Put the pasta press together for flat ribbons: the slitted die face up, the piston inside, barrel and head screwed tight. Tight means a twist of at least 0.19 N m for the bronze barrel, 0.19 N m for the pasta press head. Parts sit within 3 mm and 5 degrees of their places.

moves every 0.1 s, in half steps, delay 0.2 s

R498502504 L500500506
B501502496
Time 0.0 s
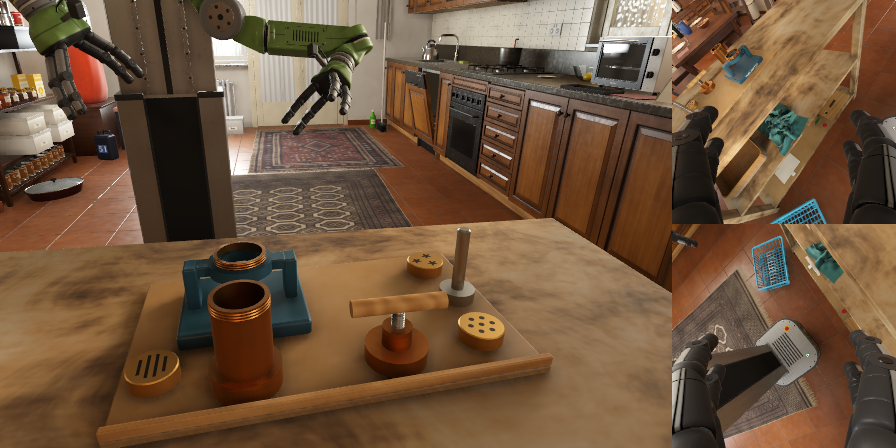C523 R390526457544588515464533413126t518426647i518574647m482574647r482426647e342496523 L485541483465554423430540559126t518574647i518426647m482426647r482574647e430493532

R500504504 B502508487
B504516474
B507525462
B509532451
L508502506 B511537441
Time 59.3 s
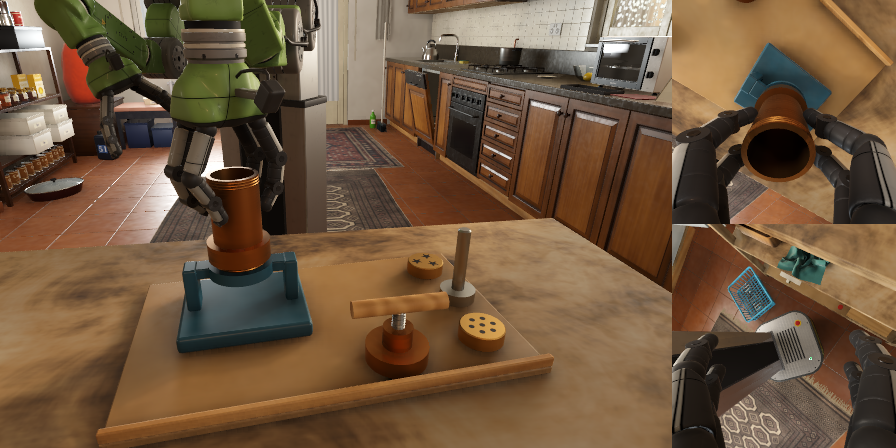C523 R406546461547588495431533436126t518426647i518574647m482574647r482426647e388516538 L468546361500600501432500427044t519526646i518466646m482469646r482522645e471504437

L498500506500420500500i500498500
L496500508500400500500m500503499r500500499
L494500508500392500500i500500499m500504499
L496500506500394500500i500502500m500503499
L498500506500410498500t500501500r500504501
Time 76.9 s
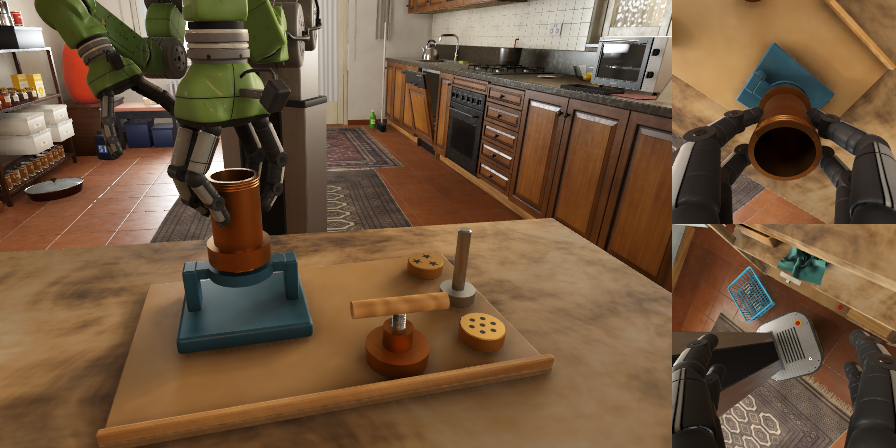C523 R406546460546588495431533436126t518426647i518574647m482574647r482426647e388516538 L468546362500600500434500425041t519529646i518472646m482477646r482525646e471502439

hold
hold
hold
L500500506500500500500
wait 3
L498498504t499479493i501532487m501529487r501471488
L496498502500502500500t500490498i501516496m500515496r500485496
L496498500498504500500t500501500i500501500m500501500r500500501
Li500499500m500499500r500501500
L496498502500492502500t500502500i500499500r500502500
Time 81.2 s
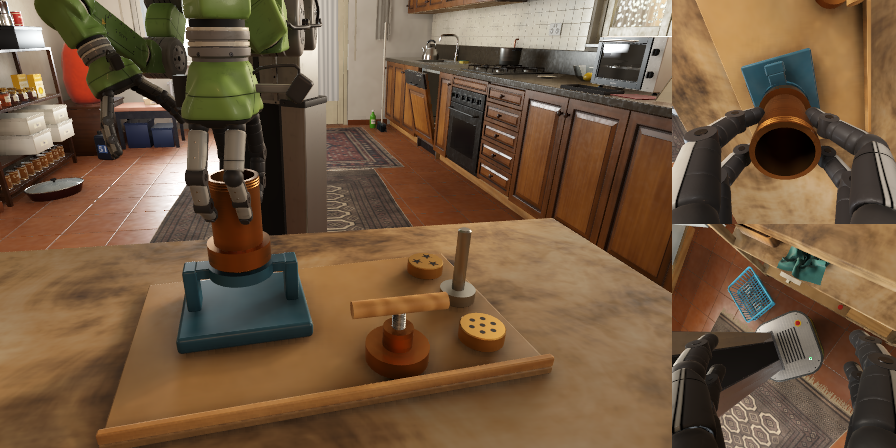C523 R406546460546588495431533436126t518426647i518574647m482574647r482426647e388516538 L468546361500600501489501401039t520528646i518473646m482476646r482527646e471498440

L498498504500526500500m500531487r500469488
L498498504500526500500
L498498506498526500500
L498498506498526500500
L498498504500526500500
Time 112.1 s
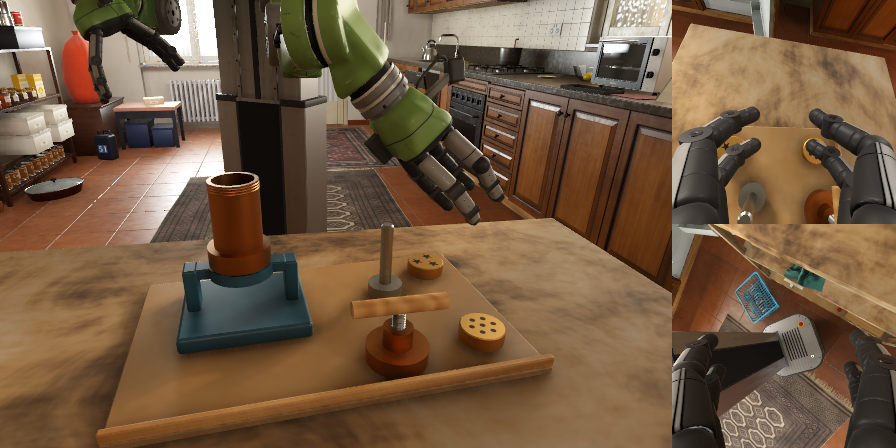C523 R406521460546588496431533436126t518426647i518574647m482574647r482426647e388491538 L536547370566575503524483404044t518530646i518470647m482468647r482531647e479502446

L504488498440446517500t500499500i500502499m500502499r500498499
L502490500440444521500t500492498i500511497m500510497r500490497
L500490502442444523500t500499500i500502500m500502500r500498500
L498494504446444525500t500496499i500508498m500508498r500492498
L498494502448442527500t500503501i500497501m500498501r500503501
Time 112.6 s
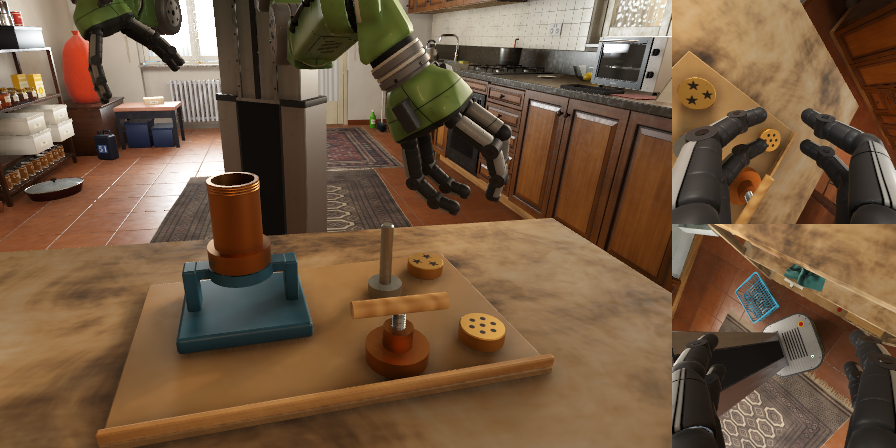C523 R406521460546588496431533436126t518426647i518574647m482574647r482426647e388491538 L537544368555583489569447450029t518522645i518477645m482476645r482524645e480502451

L496494502450440531500i500497501m500498501r500502501
L494494504452440533500t500503501
L492496504454440536500
L490498506458440538500
L488498506460440540500
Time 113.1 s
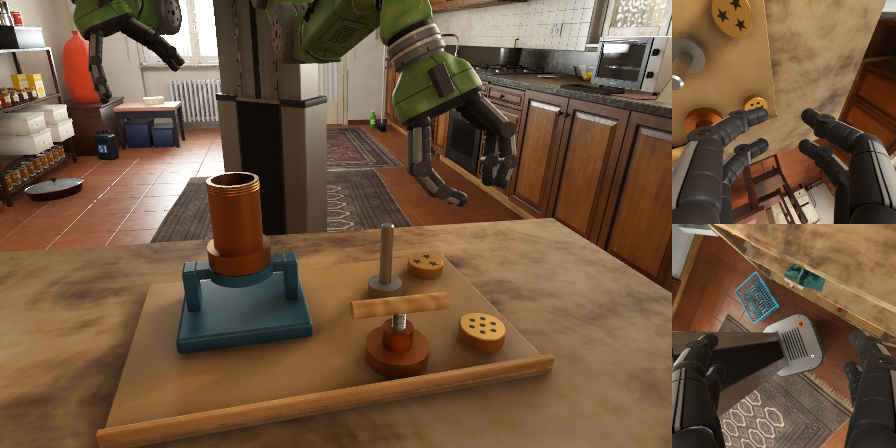C523 R406521460546588496431533436126t518426647i518574647m482574647r482426647e388491538 L536542367539588473591468528033t518525646i518476646m482475646r482524646e481502457

L486498508462438542500
L484502508466438544500
L484502508468440546500
L482504510469440548500
L482504512471440550500
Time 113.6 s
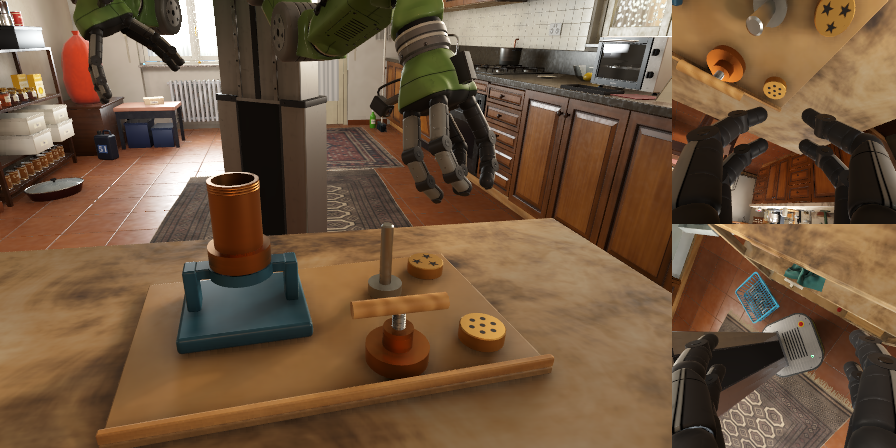C523 R406521460546588496431533436126t518426647i518574647m482574647r482426647e388491538 L532542367525589461566514574034t518525646i518475646m482475646r482525646e481501461

L480506512475440552500
L480506512477440554500
L480508514481440556500
L480508514483442558500
L478508514485444560500
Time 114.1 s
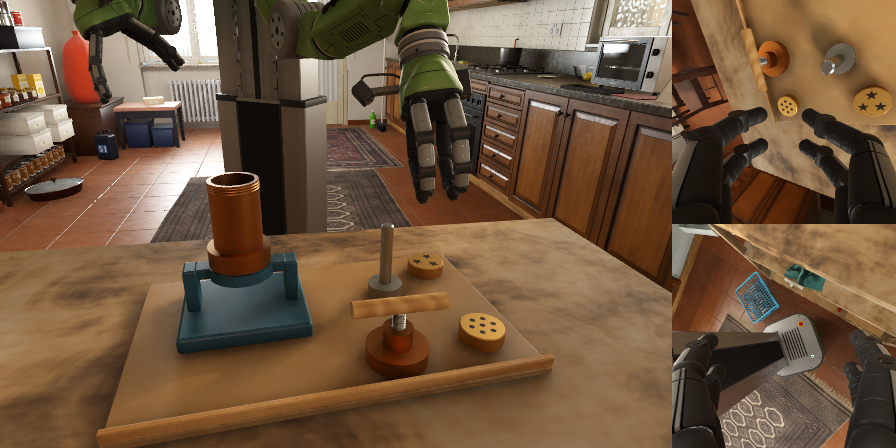C523 R406521460546588496431533436126t518426647i518574647m482574647r482426647e388491538 L527543368508586449500551586034t518525646i518475646m482475646r482525646e479500467

L476510516489444560500
L474510518491444562500
L472512520493446562500
L470514522497450562500
L470514522499456558500
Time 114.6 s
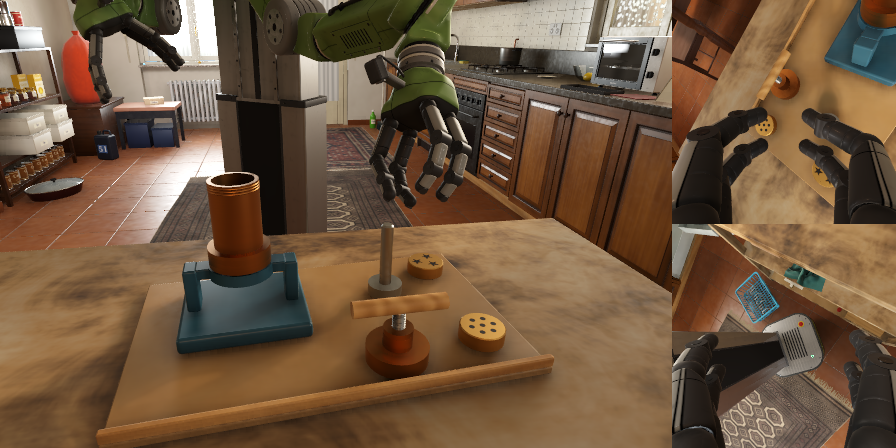C523 R406521460546588496431533436126t518426647i518574647m482574647r482426647e388491538 L520546371490579439431538561034t518525646i518475646m482475646r482525646e477499472

L476510518501464548500
L484508512502476534500
L492504508500488518500
L496502506500496506500
hold
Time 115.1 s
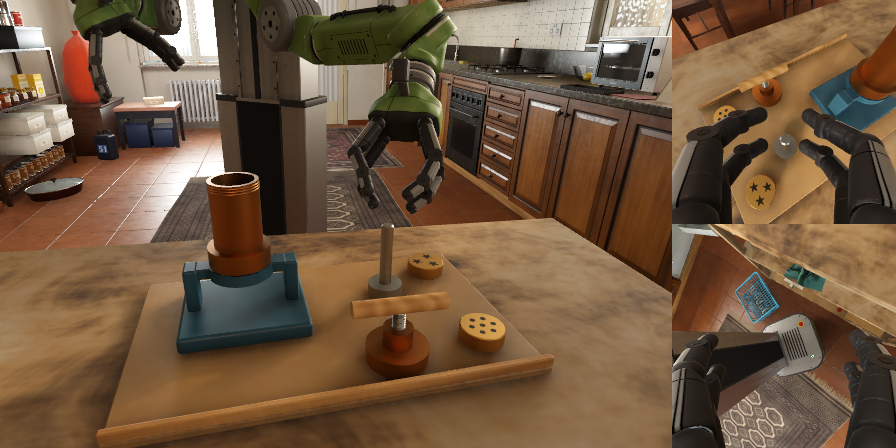C523 R406521460546588495431533436126t518426647i518574647m482574647r482426647e388491538 L514548374478572434405501533034t518525646i518475646m482475646r482525646e474497476

hold
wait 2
L496516498e518496478
L494534492
L494538490
L496532492
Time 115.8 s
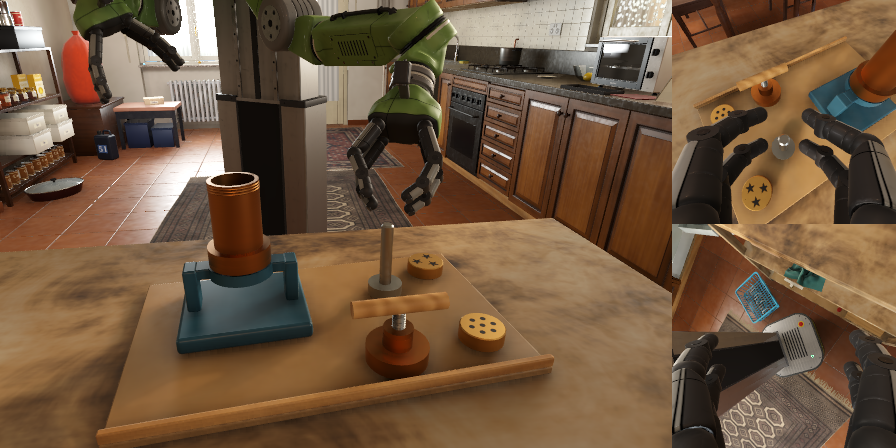C523 R406521460546588495431533436126t518426647i518574647m482574647r482426647e388491538 L513549374478572434405500532034t518525646i518475646m482475646r482525646e475497475

L496518498
hold
hold
hold
L498500504
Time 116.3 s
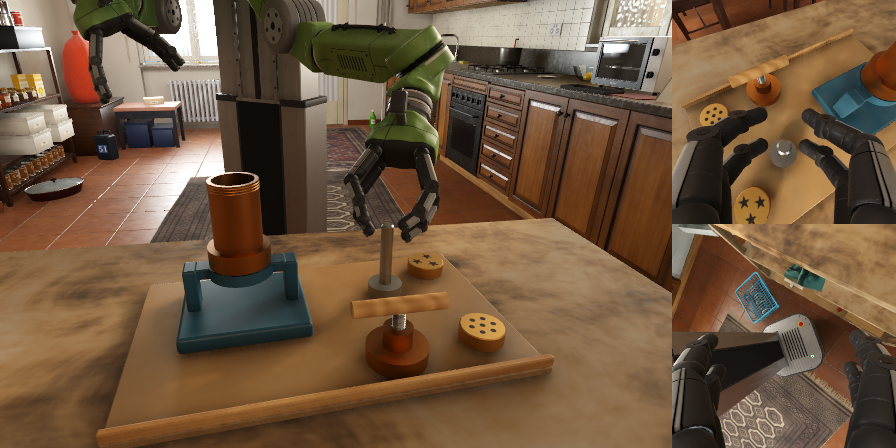C523 R406521460546588496431533436126t518426647i518574647m482574647r482426647e388491538 L512556371478572434405500532034t518525646i518475646m482475646r482525646e476498474

hold
hold
L498500502
hold
hold
hold
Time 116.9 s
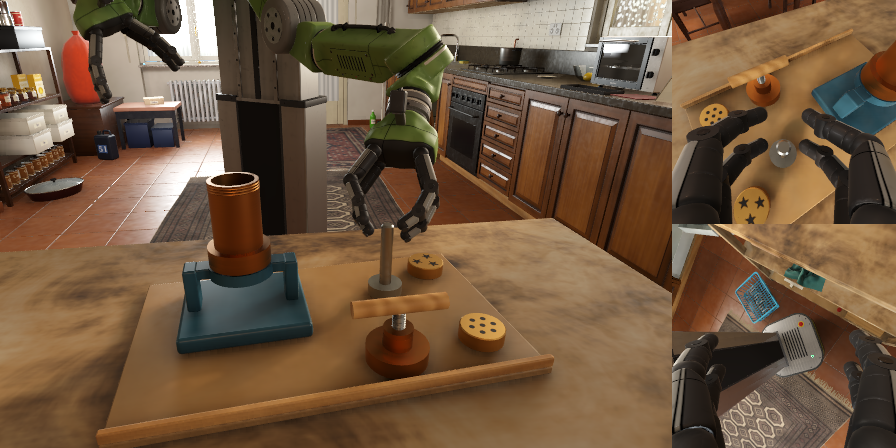C523 R406521460546588496431533436126t518426647i518574647m482574647r482426647e388491538 L512556371478572434405500532034t518525646i518475646m482475646r482525646e476498474

Lm500510501r500488500
Lm500518494r500482494
Lm500518493r500482493
Lm500518492r500482492
Lm500517491r500483491
hold
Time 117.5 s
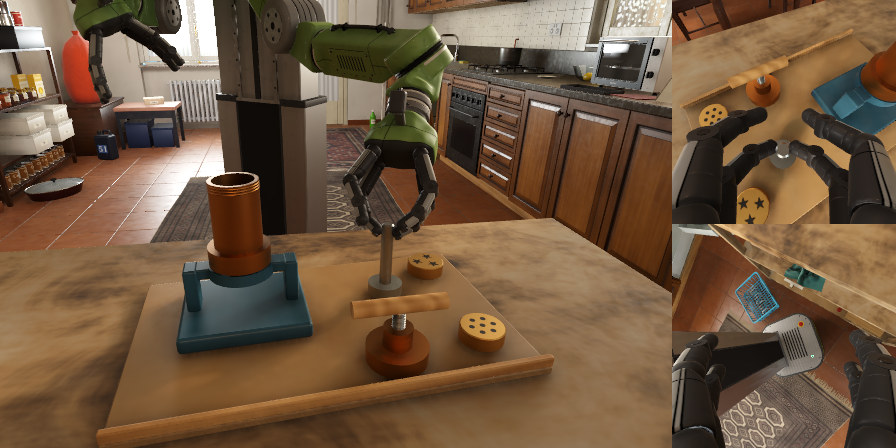C523 R406521460546588496431533436126t518426647i518574647m482574647r482426647e388491538 L512556371478572434405500532034t518525646i518475646m482486644r482513644e476498474

hold
Lm500517492r500483492
hold
hold
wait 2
L500498506
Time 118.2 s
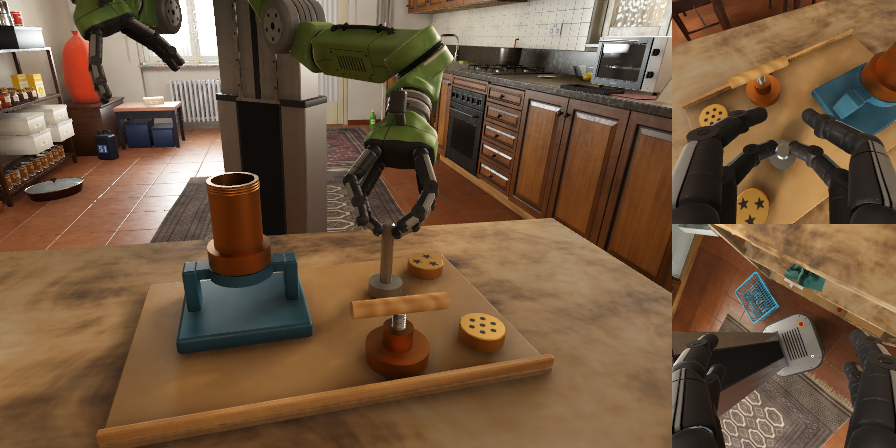C523 R406521460546588496431533436126t518426647i518574647m482574647r482426647e388491538 L512556371478572434405500532034t518525646i518475646m482487643r482512643e476498474

hold
L498498506
hold
hold
L498492504
L500484502500500498500
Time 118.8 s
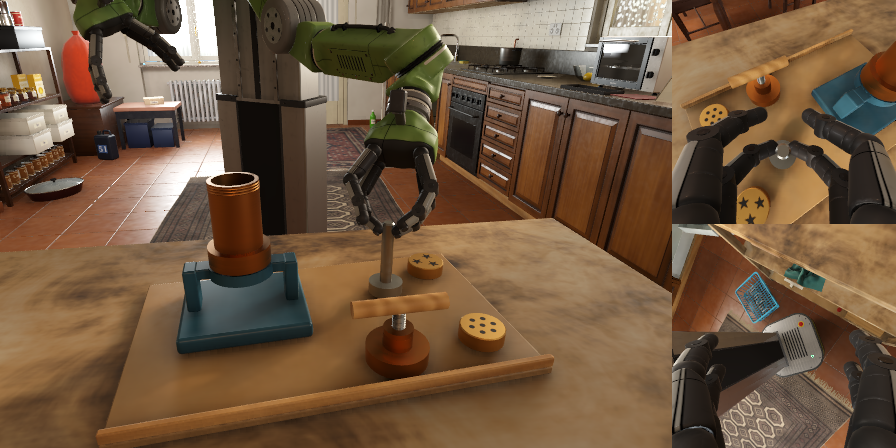C523 R406521460546588496431533436126t518426647i518574647m482574647r482426647e388491538 L512556371478572434405500532034t518525646i518475646m482487643r482512643e476498474

L502478496498506492500
L502470490496514484500
L506460476496524472500
L510454464494532460500
L513450452495542446500
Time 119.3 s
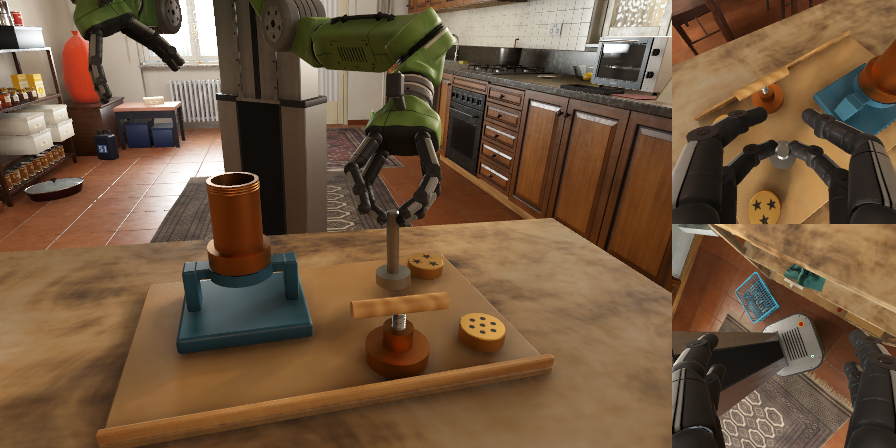C523 R406521460546588495431533436126t518426647i518574647m482574647r482426647e388491538 L513550368480573435408509539034t518525646i518475646m482487643r482512643e476497473

L513450444495552436500
L511448438495558430500
L509448438497562428500
L503448440501564428500
L499450444505564428500
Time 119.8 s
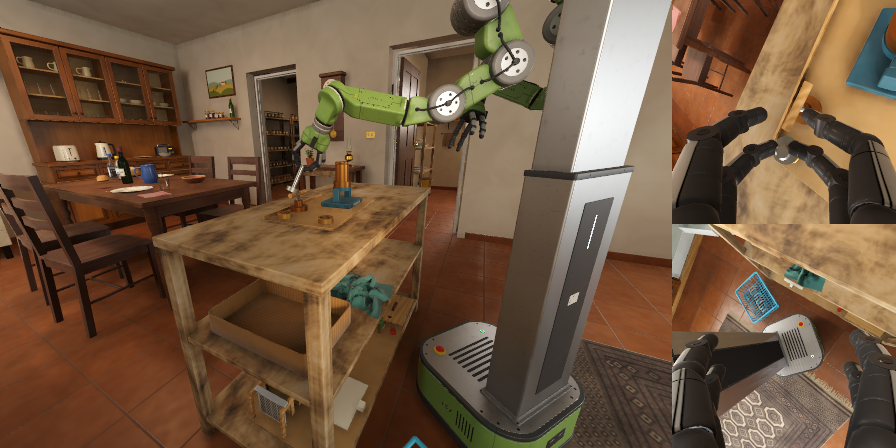C518 R624501510468588466490533594126t518426647i518574647m482574647r482426647e698471477 L472518487455578543585552494034t518525646i518475646m482487643r482512643e581476448

L463454537439564538500
L470456537439564535500
L479460538437566532500
L486464535439564528500
L495480521462540516500
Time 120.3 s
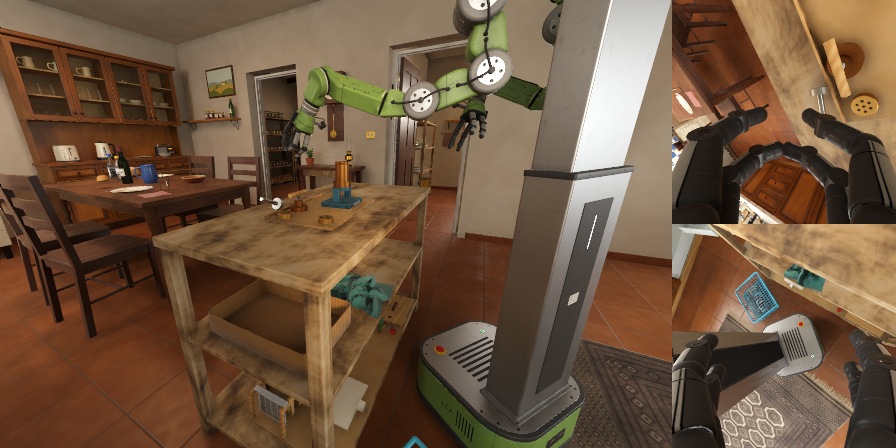C518 R624501510468588466490533594126t518426647i518574647m482574647r482426647e698471477 L459505496448581527537550422034t518525646i518475646m482494640r482505640e568473455

L504496505
L506500498498500501500
hold
hold
R505500496 L506498498500500500500
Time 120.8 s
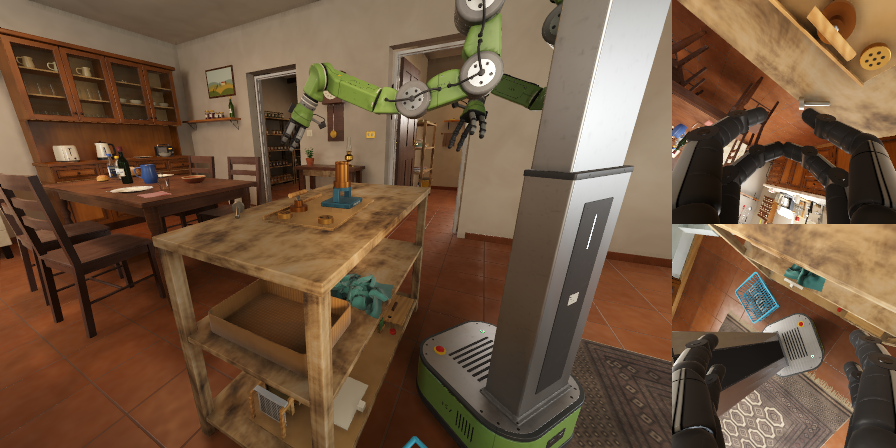C518 R624501510468588466490533594126t518426647i518574647m482574647r482426647e698471477 L457501501446582520512531406034t518525646i518475646m482494640r482505640e564471460

hold
R504502499
hold
hold
hold
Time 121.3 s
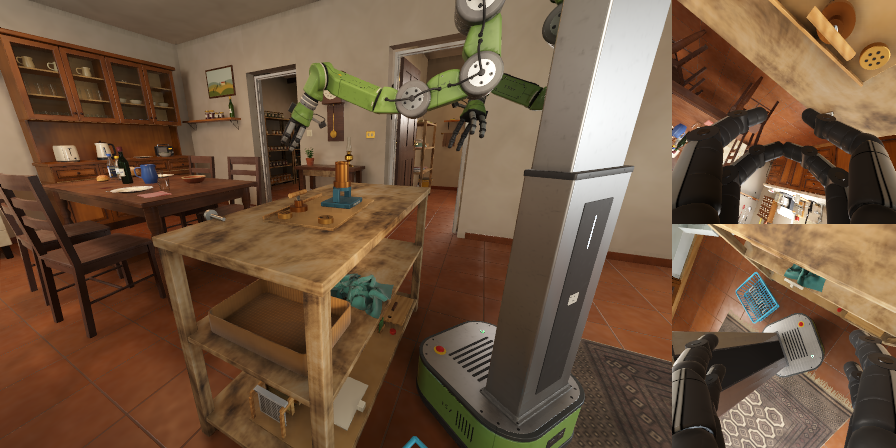C518 R624501510468588466490533594126t518426647i518574647m482574647r482426647e698471477 L457501501446582520512531406034t518525646i518475646m482494640r482505640e564471460

hold
hold
hold
hold
hold
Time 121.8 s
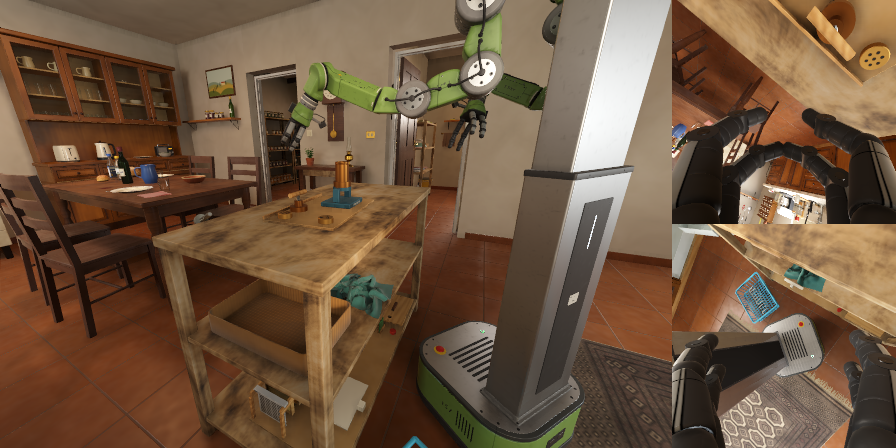C518 R624501510468588466490533594126t518426647i518574647m482574647r482426647e698471477 L457501500446582520512531406034t518525646i518475646m482494640r482505640e564471460

hold
hold
hold
hold
hold
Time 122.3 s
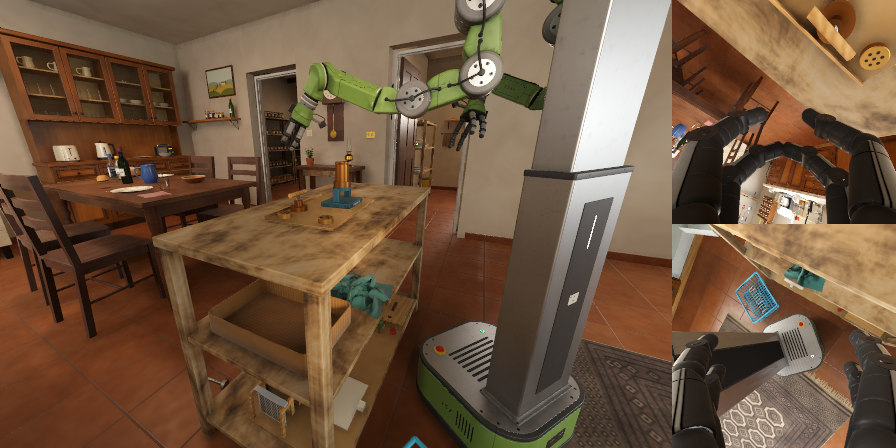C518 R624501510468588466490533594126t518426647i518574647m482574647r482426647e698471477 L457501500446582520512531406034t518525646i518475646m482494640r482505640e564471460

hold
hold
hold
hold
hold
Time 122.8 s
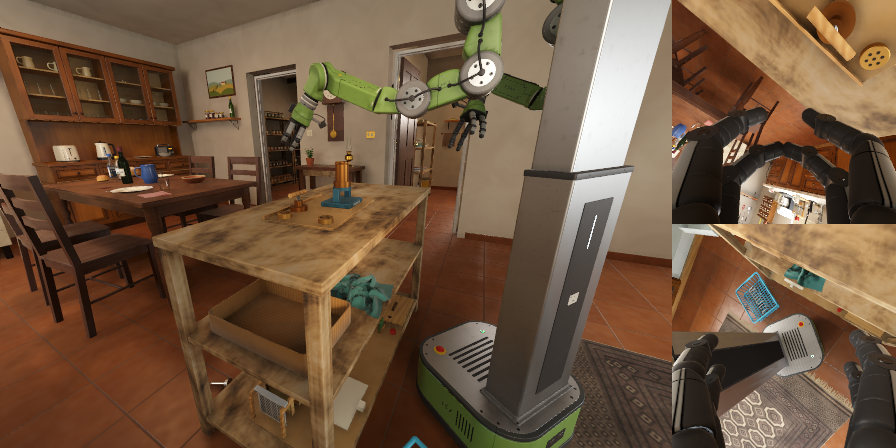C518 R624501510468588466490533594126t518426647i518574647m482574647r482426647e698471477 L457501500446582520512531406034t518525646i518475646m482494640r482505640e564471460

hold
hold
hold
hold
L510486497m500481506r500520506e485480506
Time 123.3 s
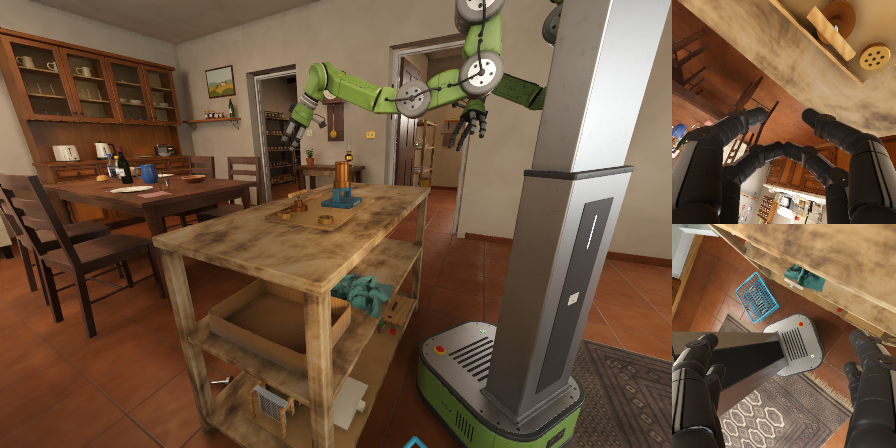C518 R624501510468588466490533594126t518426647i518574647m482574647r482426647e698471477 L457501500446582520512531406034t518525646i518475646m482494640r482505640e564471460

L516474495e488478504
L533476491e498492501
L546482488r500509502e509504498
R506502498 L544486489r500503501
L536492491
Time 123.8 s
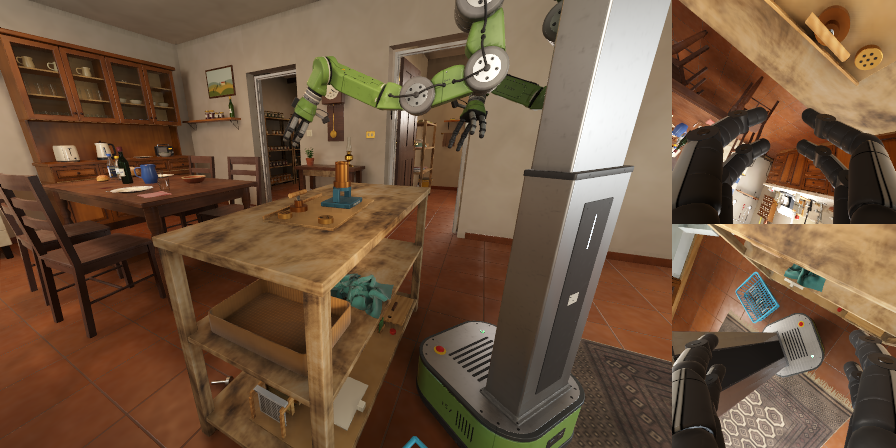C518 R624501510469588466490533594126t518426647i518574647m482574647r482426647e698470477 L462497499446582520512531406034t518525646i518475646m482477646r482523646e566469459

L521496495
hold
hold
hold
hold
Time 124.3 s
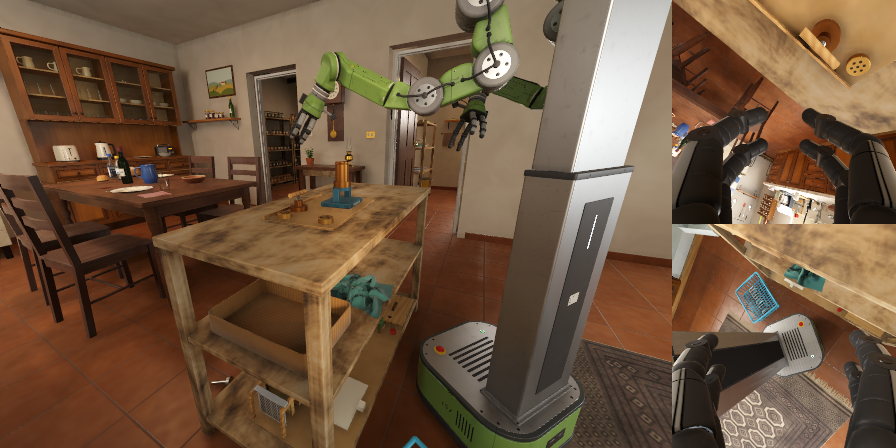C518 R624501510468588466490533594126t518426647i518574647m482574647r482426647e698470477 L467495498446582520512531406034t518525646i518475646m482475646r482525647e572470457

hold
B497500503
B487499511
B474497522
B461495533
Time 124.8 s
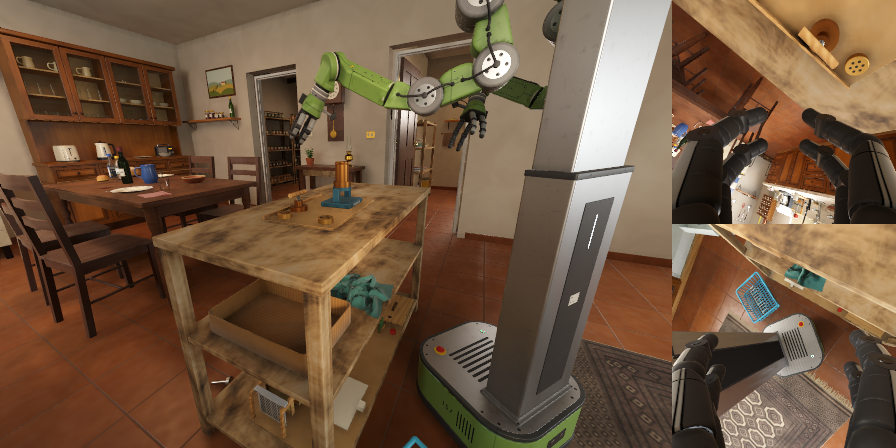C518 R624501509469588465490533594126t518426647i518574647m482574647r482426647e698470477 L467495497446582520513531406034t518525646i518475646m482475646r482525647e572470457

L513494483 B451493541
B443492547
B440491550
B441491550
B445491548
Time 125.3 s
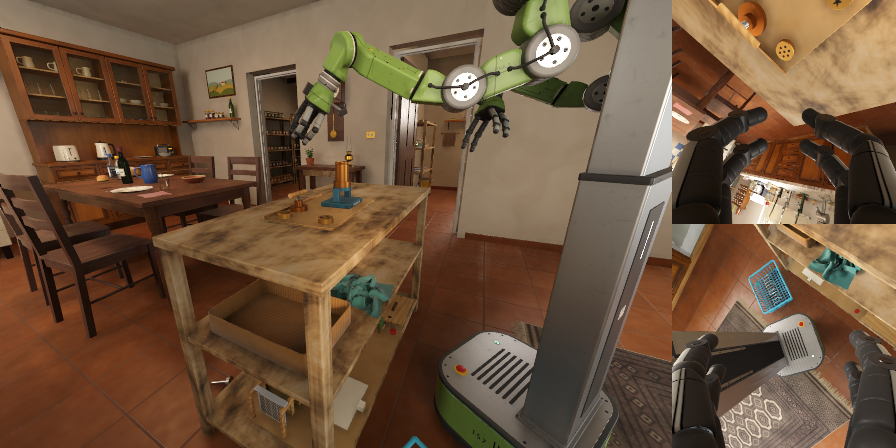C518 R630500483474589461476533591126t518426647i518574647m482574647r482426647e707470464 L477494447443582512526532409034t518525646i518475646m482475646r482525647e585470427

B452493541
B463495532
B476497521
B489499509
hold
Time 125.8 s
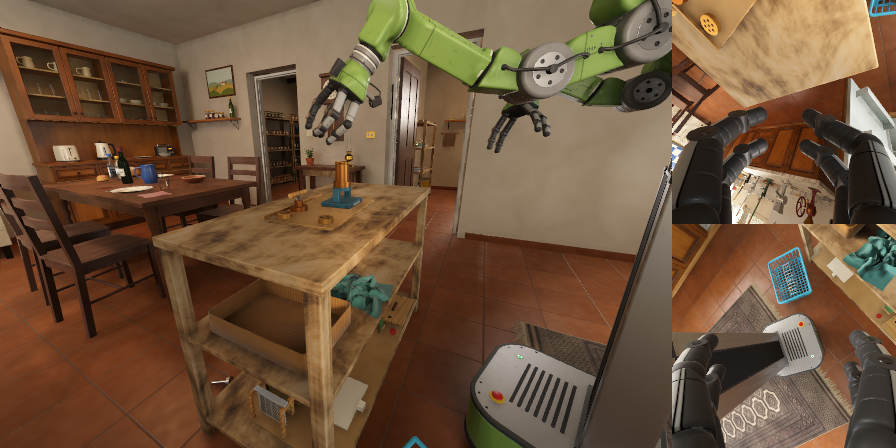C518 R641500459480588458462533587126t518426647i518574647m482574647r482426647e721471450 L495494400442581503540532414034t518525646i518475646m482475646r482525647e604470393

hold
hold
hold
hold
R513502483
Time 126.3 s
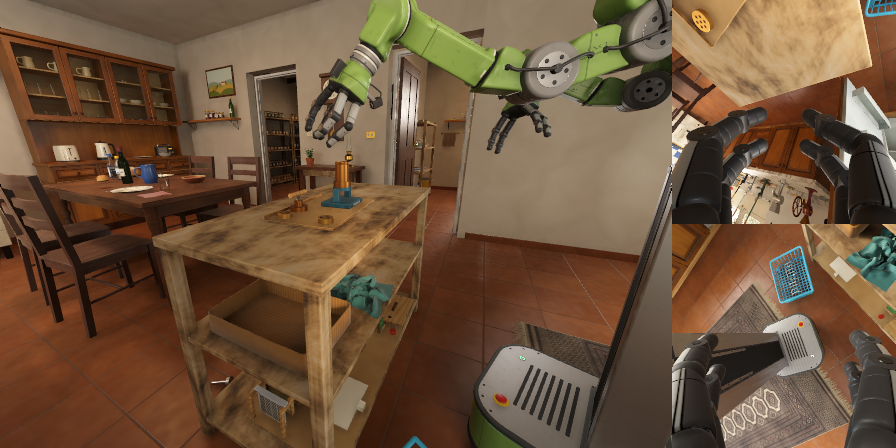C518 R640501459481588457462534586126t518426647i518574647m482574647r482426647e722471449 L494495400443582502541531414034t518525646i518475646m482475646r482525647e607470390

hold
hold
hold
R500498513507502502500 L509500533497508500500t500502500i500498500m500498500r500502500
R499490523514506505500 L521496559493516498500t500508500i500492500m500492500r500508500
